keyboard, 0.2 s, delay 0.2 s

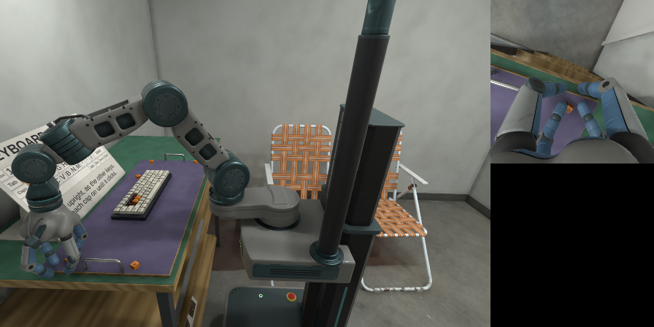R -437 493 442, -4 99 -9, -91 0 40, 36, tips 0 -28 157, 27 0 158, 0 28 158, -27 0 158. Base. Camera 529, 1 43 90, 100 -2 0

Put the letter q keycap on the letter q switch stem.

> a1 w18 i3 l1 x1
